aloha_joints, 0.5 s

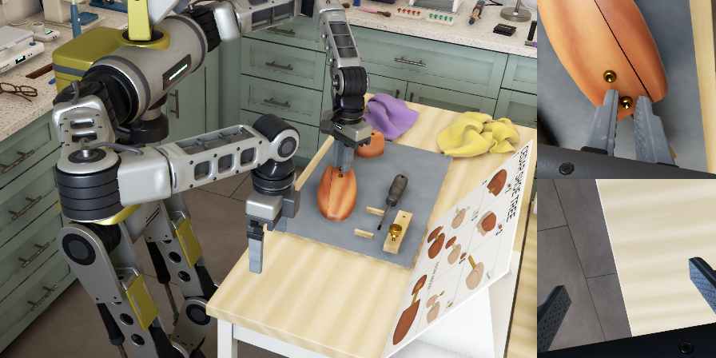R joints 106 57 -101 115 -81 88 -124, 398 -233 160, 0 0 -100, 0 100 0, 110. L joints 107 48 -121 110 -86 69 -63, 414 215 70, 0 0 -100, -86 52 0, 16. Torso joints 435. Base. Camera 684 -1082 876, -27 79 -55, 94 35 4
[1.868, 0.841, -2.118, 1.926, -1.493, 1.203, -1.098, 0.15, 1.850, 0.999, -1.771, 2.000, -1.419, 1.541, -2.158, 1.00, 0.435, 0.000, 0.000, 0.000]

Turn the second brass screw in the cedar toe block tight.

[1.889, 0.835, -2.141, 1.926, -1.477, 1.190, 0.011, 0.15, 1.852, 0.999, -1.769, 1.999, -1.417, 1.544, -2.159, 1.00, 0.434, 0.000, 0.000, 0.000]
